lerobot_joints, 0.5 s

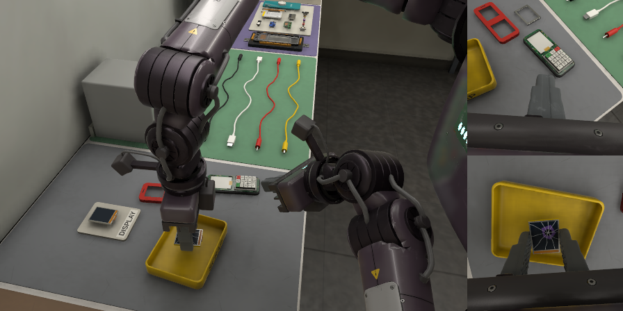R joints 97 28 -112 100 -71 3 163, 458 -103 47, 0 0 -100, -3 -100 0, 33. L joints 30 14 -89 119 23 -70 28, 322 -185 87, 53 -55 -64, -72 -69 0, 0. Torso joints 696. Base. Camera 376 280 544, 2 -76 -65, -100 -4 1
{"right_j1.pos": 97.5, "right_j2.pos": 27.8, "right_j3.pos": -111.7, "right_j4.pos": 100.5, "right_j5.pos": -71.1, "right_j6.pos": 3.1, "right_j7.pos": 163.5, "right_grip.pos": 30, "left_j1.pos": 29.8, "left_j2.pos": 13.6, "left_j3.pos": -89.3, "left_j4.pos": 119.3, "left_j5.pos": 23.1, "left_j6.pos": -70.0, "left_j7.pos": 28.2, "left_grip.pos": 0, "t1.pos": 695.8, "forward.pos": 0.0, "left.pos": 0.0, "turn_left.pos": 0.0}

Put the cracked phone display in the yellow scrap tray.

{"right_j1.pos": 97.1, "right_j2.pos": 27.3, "right_j3.pos": -111.6, "right_j4.pos": 100.0, "right_j5.pos": -71.0, "right_j6.pos": 3.0, "right_j7.pos": 163.6, "right_grip.pos": 28, "left_j1.pos": 29.8, "left_j2.pos": 13.7, "left_j3.pos": -89.3, "left_j4.pos": 119.3, "left_j5.pos": 23.0, "left_j6.pos": -70.0, "left_j7.pos": 28.2, "left_grip.pos": 0, "t1.pos": 695.7, "forward.pos": 0.0, "left.pos": 0.0, "turn_left.pos": 0.0}
